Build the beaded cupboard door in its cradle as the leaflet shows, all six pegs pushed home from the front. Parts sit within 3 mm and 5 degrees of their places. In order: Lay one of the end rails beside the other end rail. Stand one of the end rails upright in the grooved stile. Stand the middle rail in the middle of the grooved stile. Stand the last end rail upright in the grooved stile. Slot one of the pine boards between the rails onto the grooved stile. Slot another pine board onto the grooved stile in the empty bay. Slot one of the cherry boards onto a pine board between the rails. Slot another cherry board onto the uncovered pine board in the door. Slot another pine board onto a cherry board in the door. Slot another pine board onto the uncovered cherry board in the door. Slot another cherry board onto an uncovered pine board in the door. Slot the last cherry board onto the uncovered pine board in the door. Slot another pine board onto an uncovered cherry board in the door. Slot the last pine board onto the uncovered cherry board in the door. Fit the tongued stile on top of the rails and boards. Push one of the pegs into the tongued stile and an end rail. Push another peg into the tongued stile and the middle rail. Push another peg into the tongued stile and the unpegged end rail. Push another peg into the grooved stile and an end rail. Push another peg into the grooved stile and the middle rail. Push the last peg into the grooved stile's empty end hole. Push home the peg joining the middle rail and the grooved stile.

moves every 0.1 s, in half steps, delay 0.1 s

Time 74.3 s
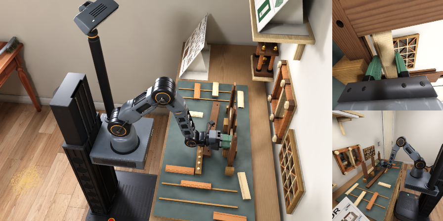C545 R571800491599498486499400500035e489722501

R494500501
R487500501
R470502501501500502500
R455500499505502506500
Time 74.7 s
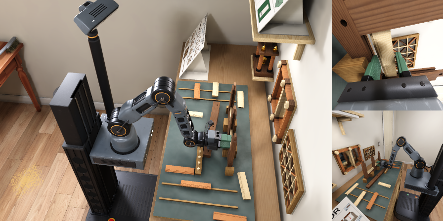C545 R568800491599499486499400500039e488721501

R445502490516504515500
R440504479527506525500
R445506466535510532500
R453506460540514534507
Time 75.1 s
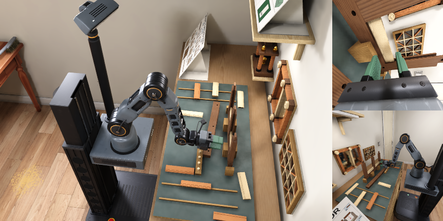C545 R555801487597519483516403481039e477712500

R458508456542518534500
R461508454541522532500
R464506450541526532500
R464506450538528531500
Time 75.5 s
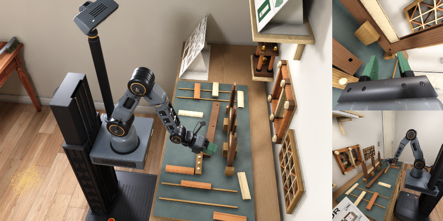C545 R547802477585548479532421448046e463705498

R464506450537530532500
R464506450534534531500
R464508450532538531500
R464508450530538532500
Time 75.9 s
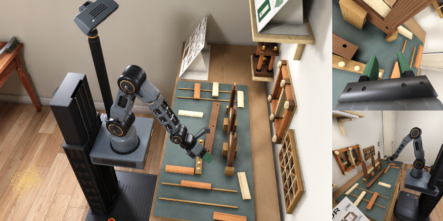C545 R538804466566572476530446422046e456703498

R464508450528540533500
R462508447526544537500
R462510445524546537500
R463514449519548537500
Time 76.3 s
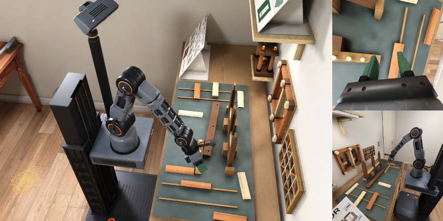C545 R531805456540588476516467407046e456703496

R463520453518546538500
R466526459516542539500
R475526470510532531500
R485522481505520520500
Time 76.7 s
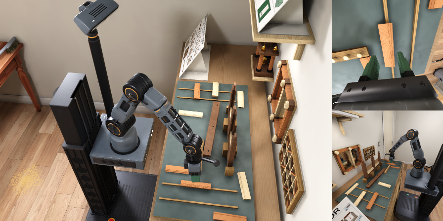C545 R523811445504598481488481402046e465708488

R491512491502510510500
hold
hold
hold
R500506500498500501500
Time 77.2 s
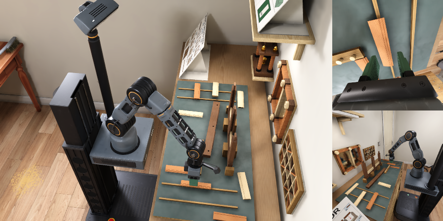C545 R522812444498598482485482403046e467709487

R500516500496500502500
R501528502494498501500
R501536502491498500500
R498536501494500501500
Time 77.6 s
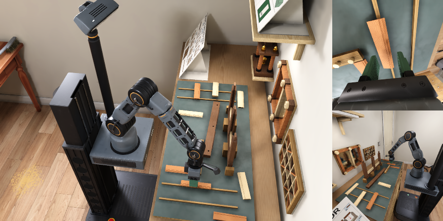C545 R522817444498598478485478403046e470711486

R498530501
R500520500498500501500
R500512500498500501481
hold
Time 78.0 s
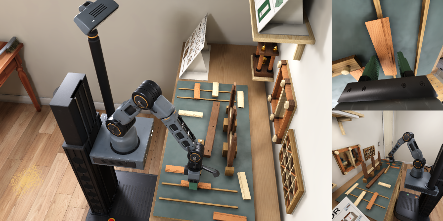C545 R522823444497597476486476404046e473713485

hold
hold
hold
hold
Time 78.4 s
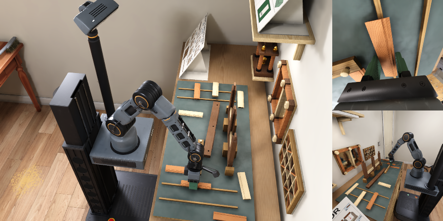C545 R522823444497597476486476404036e473713485

hold
R500492500
R502480499501500497490
R503460503498504492500
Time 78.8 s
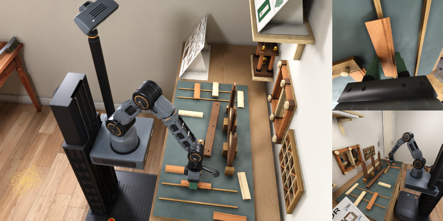C545 R522822444497597476485476404035e472712485

R508442507496508482500
R518428520497518464500
R529420531498528448500
R535420539501534436500
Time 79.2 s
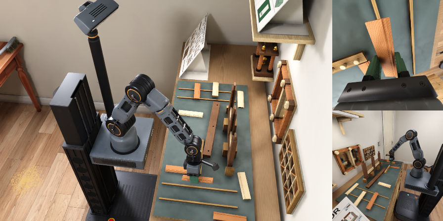C545 R525808447515595473471478407035e459704493

R538422544507536429500
R540424550515534427500
R545424554521530426500
R546424558528528428500
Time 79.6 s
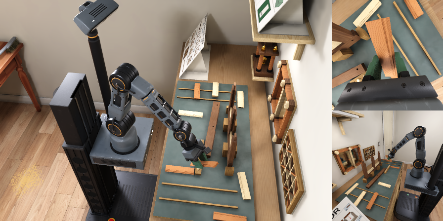C545 R534790458555578471443510418035e444700502

R548424562535526427500
R551424567541520426500
R552422571545514426500
R553422572551508428500
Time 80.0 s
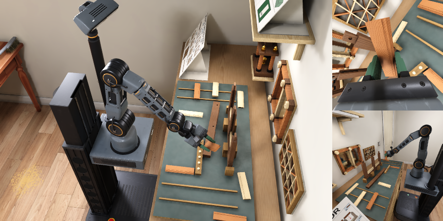C545 R544773471586545475450562439035e438699505

R558424573554502431500
R563428570558498434500
R568438566558496438500
R571460553547494450500
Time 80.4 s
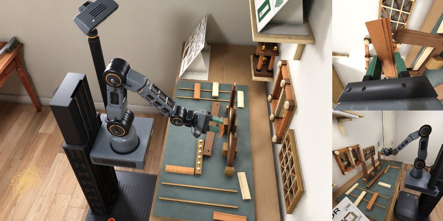C545 R557757487599505484491597476035e446700505

R570486538534492464500
R553504520518494481500
R532512507506498493500
R513508500
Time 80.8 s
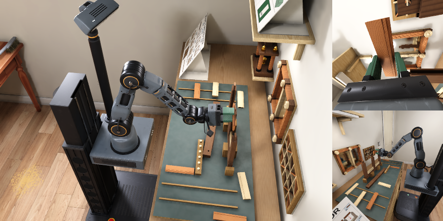C545 R570754494598486487514599497035e460703505

hold
hold
hold
R500504500
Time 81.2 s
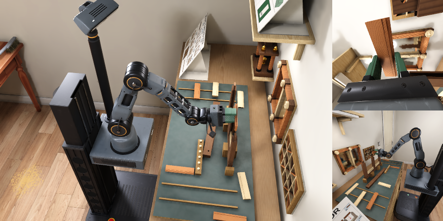C545 R571754494598485487515599497035e460704505

R502508499
R502518499501498502500
R500526500
R500528500
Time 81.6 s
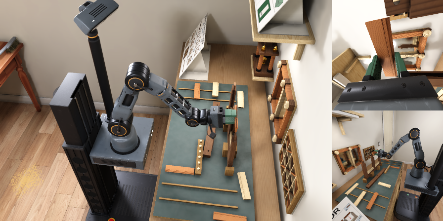C545 R571758494598486488514599498035e463705504

R500528500
R500524500
R499518498
R500514500
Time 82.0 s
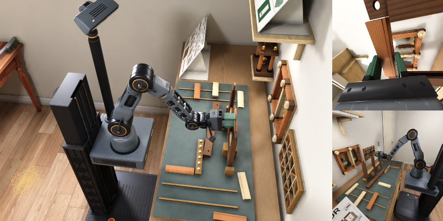C545 R571763494598486488514599498035e467706504

R500512500
R500510500
R500506500
hold
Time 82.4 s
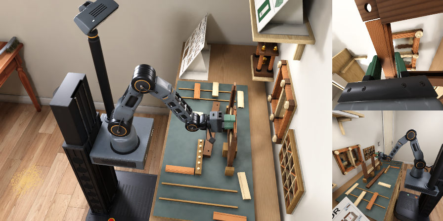C545 R571766494598486488514599498035e468707504

hold
hold
R502508499
R502518499
R499534498
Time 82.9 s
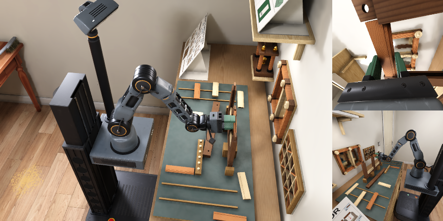C545 R571768494598486488514599498035e470708504

R499548498
R500554500
R500558500
R500558500
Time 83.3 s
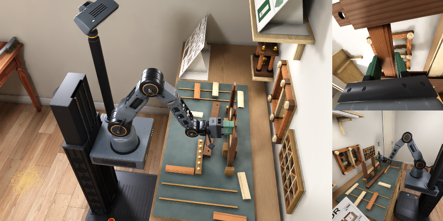C545 R571779494598486488514599498035e479713503

R502556499
R500548500
R500540500
R500524500
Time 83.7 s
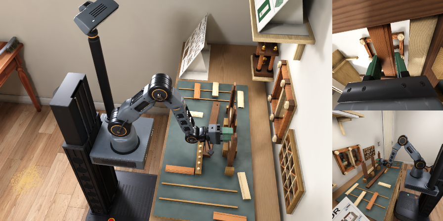C545 R571790494598486488514599498035e487720503

R500512500500500500510
R500504500500500500504
R500502500
hold
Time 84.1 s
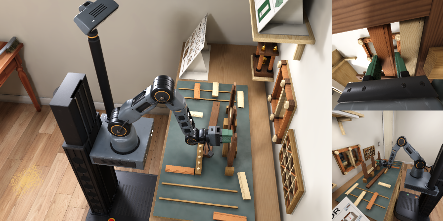C545 R571792494598486488514599498041e488721502

hold
R496502500
R485502500
R467506500494500507500
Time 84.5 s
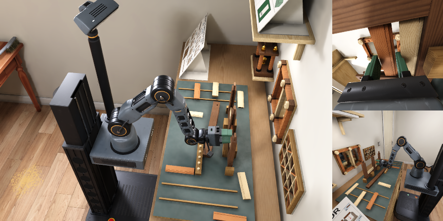C545 R570792494598486488514599498039e488721502

R452510500487502519500
R440514494474502534500
R440514488462502546500
R444514484454498552500
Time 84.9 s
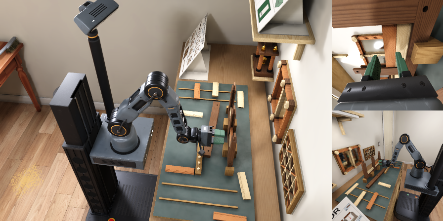C545 R558795492599507487490597479039e477712502

R448514482451494556507
R451514479450490554500
R450514477454486552500
R451514474456482553500
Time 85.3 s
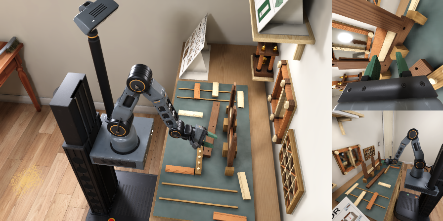C545 R546798488590541485458571444046e460704502

R452512476458478552500
R451512474461474553500
R449514475465472553500
R448514473470468554500
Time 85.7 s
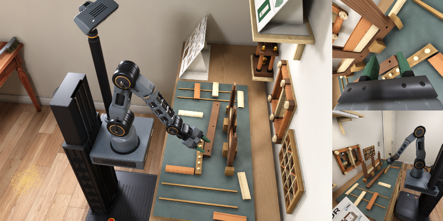C545 R535800482571569483451531419046e448700503

R450512472473464556500
R448512473480460558500
R446514474486460557500
R444514475495458555500
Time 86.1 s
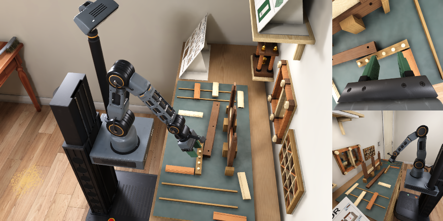C545 R524803477541590487471499404046e445700503

R440518470501462555500
R431530464509478549500
R424540460512494541500
R439540468510504526500
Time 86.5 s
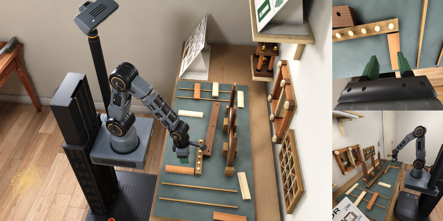C545 R508809469508600497491498400046e450701498

R462532480505508515500
R482520490502506508500
hold
hold
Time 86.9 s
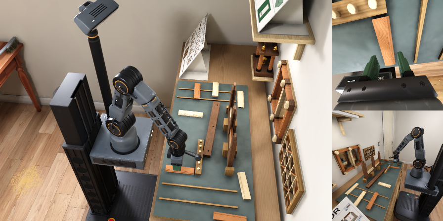C545 R503814466500600499487500401046e453702496

R500500500
R500502500
R500508500
R500518500
R500530500
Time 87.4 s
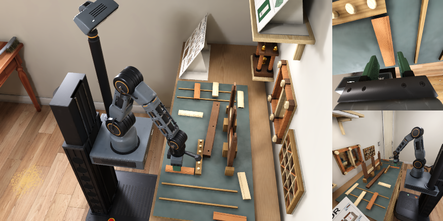C545 R503816466500600499487499401046e454703495

R500536500
R500536500
R500530500500502500500
R500520500
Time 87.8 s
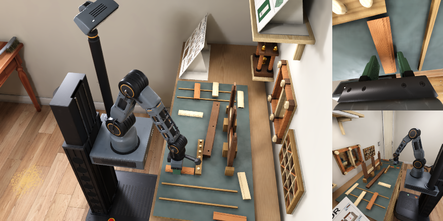C545 R503823466500600499486499401046e460705491

R500512500500500500481
hold
R500502500
hold
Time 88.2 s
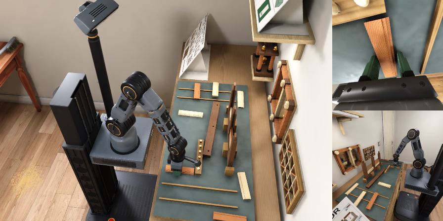C545 R503825466500600499486499401046e461706491

hold
hold
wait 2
R500498500
R500492500
